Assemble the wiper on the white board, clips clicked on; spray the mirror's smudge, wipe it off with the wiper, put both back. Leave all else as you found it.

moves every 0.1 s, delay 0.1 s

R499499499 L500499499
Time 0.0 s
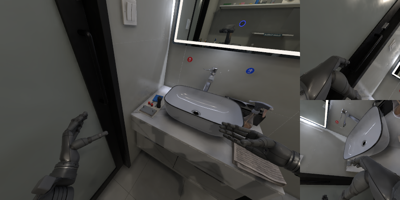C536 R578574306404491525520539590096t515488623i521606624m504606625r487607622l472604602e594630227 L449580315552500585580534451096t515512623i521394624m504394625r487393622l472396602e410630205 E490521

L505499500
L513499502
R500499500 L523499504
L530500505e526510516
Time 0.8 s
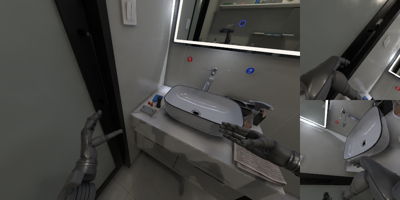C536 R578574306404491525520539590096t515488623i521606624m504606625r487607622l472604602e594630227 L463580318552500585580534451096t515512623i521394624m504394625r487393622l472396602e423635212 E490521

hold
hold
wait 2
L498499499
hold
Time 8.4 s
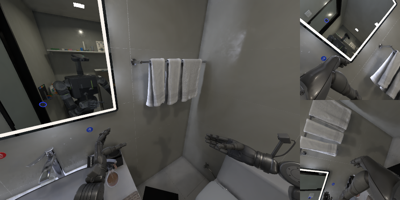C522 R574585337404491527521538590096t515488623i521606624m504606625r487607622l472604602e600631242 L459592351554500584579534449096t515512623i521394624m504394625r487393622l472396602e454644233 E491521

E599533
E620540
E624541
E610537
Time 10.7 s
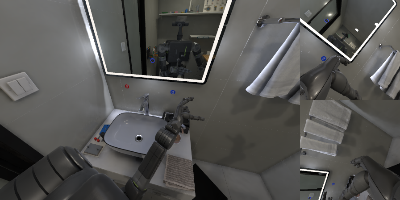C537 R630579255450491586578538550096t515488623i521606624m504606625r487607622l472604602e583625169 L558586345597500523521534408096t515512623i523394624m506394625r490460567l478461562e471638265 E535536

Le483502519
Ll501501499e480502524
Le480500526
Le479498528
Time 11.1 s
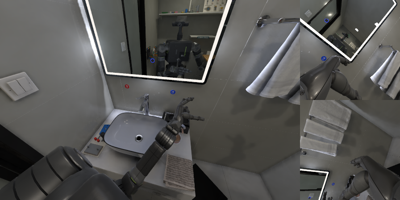C537 R630579255450491586578539550096t515488623i521606624m504606625r487607622l472604602e583625169 L558586345597500523521534408096t515512623i523394624m506394625r490460566l479461560e464639274 E535536

Le478496531
Le478493533
Le478490536
Le478487539
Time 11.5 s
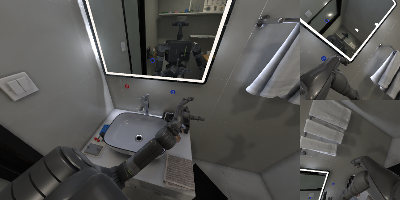C537 R630579255450491586578538550096t515488623i521606624m504606625r487607622l472604602e583625169 L558586345597500523521534408096t515512623i523394624m506394625r490460566l479461560e454636288 E535536

Lt500499500i500503501m500501500e479484540
L492502502499500502500t500494501i500510501m500507500e476484532
L482505504498500505500t500488501i500513501m500512500e471486521
L467509505495498512500t500492501i501505500m500512500e461483517
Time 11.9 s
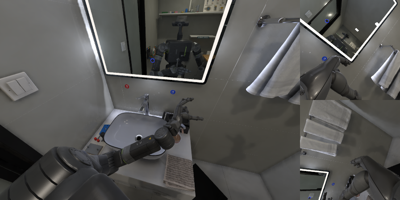C537 R630579255450491586578539550096t515488623i521606624m504606625r487607622l472604602e583625169 L556587346597502523521534408093t515508624i523402626m506398625r490460566l479461560e447631299 E535536

L453512505491494518500t500495500i501504500m500505500e454476520
L448513504485490524500t500499500i500501500
L451513503480487527500t500485501i499508501m500506500r500500498l500500498
L456512501477486529500t500497500i500501500m500502500r499500500l500500499e504482526
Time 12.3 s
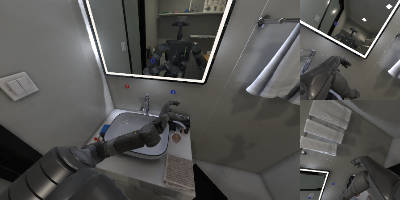C537 R630579255450491586578538550096t515488623i521606624m504606625r487607622l472604602e584625169 L534594348587538531524521405075t515498625i523409626m506407625r490460566l479461559e430620309 E535536

L460512501476485529500t500487500i500506500m500507500r500500499e520485528
L465511501478487525500t500505499i500497499m500498500r500500501l500500501e520484528
L469509502481490519500e514485523
L472508502483493516500e499472527
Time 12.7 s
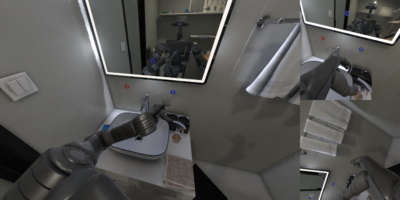C537 R630579255450491586578539550096t515488623i521606624m504606625r487607622l472604602e583625169 L517600347562574527537503407071t515495624i523409625m506409625r490460566l479461559e435613319 E535536

L469509504483494515500t500503500e474443535
L456513508482495517500e449428527
L445518511482498516500e435430505
L442520512486503512500e429435484
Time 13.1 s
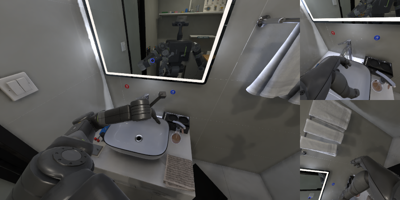C537 R630579255450491586578538550096t515488623i521606624m504606625r487607622l472604602e583625169 L499607349542590510544490411075t515498624i523408625m506408625r490460566l479461560e417588328 E535536

L442520512490506509500e431433470
L445519512494509506500
L448518513497511504500
L447519514500513504500e472409460
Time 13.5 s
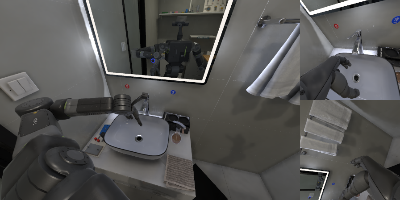C537 R630579255450491586578538550096t515488623i521606624m504606625r487607622l472604602e584625169 L476616354533594496534484407075t515498624i523408625m506408625r490460566l479461560e393556314 E535536

L445519516502515503500
L442520517504516502500
L441520517505517501500
L441521516506517502500
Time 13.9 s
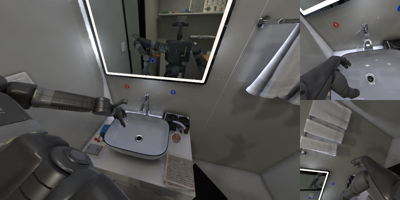C537 R630579255450491586578538550096t515488623i521606624m504606625r487607622l472604602e583625169 L451624360529596494513489401075t515498624i523408625m506408625r490460566l479461560e389530301 E535536

L441521515506517502500
L443521515506516503500
L443521515506514504500
L444521514506513506500
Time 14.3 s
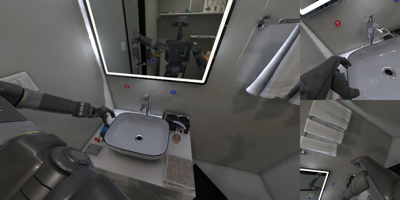C537 R630579255450491586578538550096t515488623i521606624m504606625r487607622l472604602e584625169 L429633366524597496493497400075t515498624i523408625m506408625r490460566l479461560e389528298 E535536

L446520513505511507500
L453518512503507508500
L463514509501504508500
L475509506500502506500
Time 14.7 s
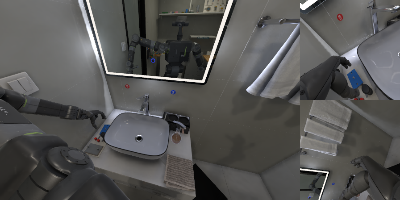C537 R630579255450491586578538550096t515488623i521606624m504606625r487607622l472604602e584625169 L404642371512599498478501402075t515498624i523408625m506408625r490460566l479461560e388535300 E535536

L487504503500501504500
L495501502
hold
hold
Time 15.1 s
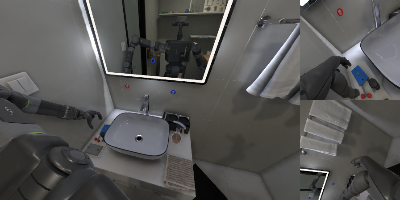C537 R630579255450491586578538550096t515488623i521606624m504606625r487607622l472604602e584625169 L400643372509600498477500403075t515498624i523408625m506408625r490460566l479461560e388536301 E535536

L502499500
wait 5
L503498500
L504498500
hold
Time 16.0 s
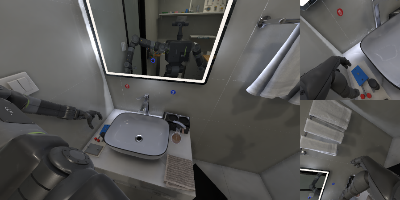C537 R630579255450491586578538550096t515488623i521606624m504606625r487607622l472604602e584625169 L401643372509600498477500403075t515498624i523408625m506408625r490460566l479461560e388535301 E535536

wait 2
L501499501
L502500504500499501500
L504500510501497502500
L507501516502496503500
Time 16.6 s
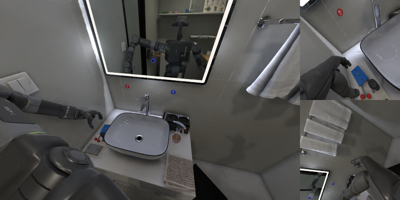C537 R630579255450491586578538550096t515488623i521606624m504606625r487607622l472604602e584625169 L401643373508600499478500402075t515498624i523408625m506408625r490460566l479461560e388536302 E535536

L509501521503494504500
L511502525503492505500
L513502528504489505500
L514503528504487504500
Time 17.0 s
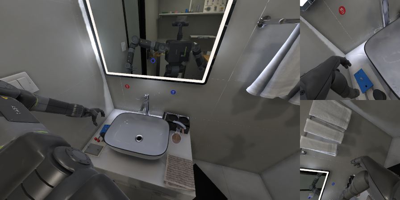C537 R630579255450491586578538550096t515488623i521606624m504606625r487607622l472604602e584625169 L404644382502600503488503401075t515498624i523408625m506408625r490460566l479461560e390540307 E535536

L513504526503485504500
L511505522502483504500e505518512
L509506517502481504500e505519511
L507506511501480504500e504520509
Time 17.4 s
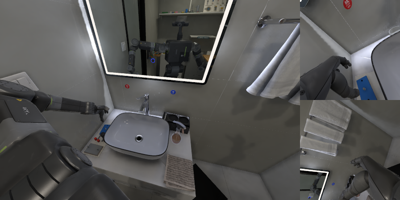C537 R630579255450491586578538550096t515488623i521606624m504606625r487607622l472604602e584625169 L409646392495600506511507401075t515498624i523408625m506408625r490460566l479461560e392547312 E535536

L504506505499479504500e503521507
L499507498497478503500e501522504
L496507493497479502500e500522502
L495506490496480502500e500521499
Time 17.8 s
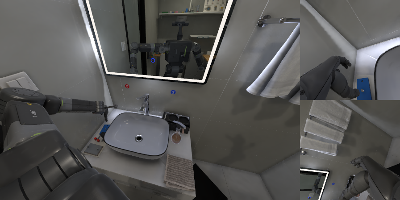C537 R630579255450491586578538550096t515488623i521606624m504606625r487607622l472604602e584625169 L409650393490599502541506409075t515498624i523408625m506408625r490460566l479461560e393556314 E535536

L494505487495482502500
L493504486495484502500
L494502488496487502500e498513498
L495501489496490502500e498512497
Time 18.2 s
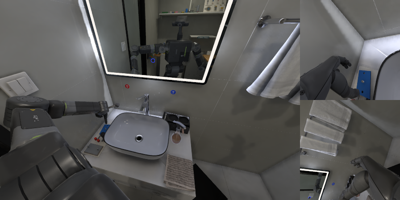C537 R630579255450491586578538550096t515488623i521606624m504606625r487607622l472604602e584625169 L406652387488599493562502422075t515498624i523408625m506408625r490460566l479461560e393562314 E535536

L495501491497493501500
L499499497499496500500
hold
hold
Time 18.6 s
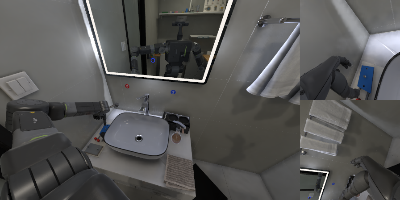C537 R630579255450491586578538550096t515488623i521606624m504606625r487607622l472604602e584625169 L404652384488599488569500428075t515498624i523408625m506408625r490460566l479461560e392564313 E535536

hold
hold
hold
L502499500e497513494
Le494527486
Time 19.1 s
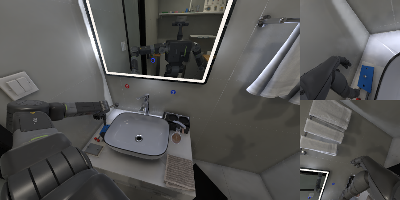C537 R630579255450491586578538550096t515488623i521606624m504606625r487607622l472604602e584625169 L405652384488599488569500428075t515498624i523408625m506408625r490460566l479461560e392566312 E535536

Le495538482
Le498543481
L500499501e503546481
Le508547482
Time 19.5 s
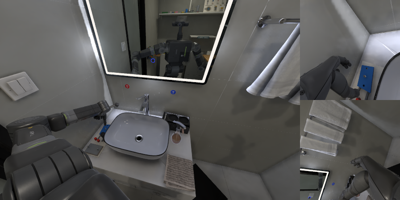C537 R630579255450491586578538550096t515488623i521606624m504606625r487607622l472604602e584625169 L404652384488599488569499428075t515498624i523408625m506408625r490460566l479461560e391583304 E535536

Le512545484
L502500500500500501500e517545486
Le521543488
L501499500e526541489
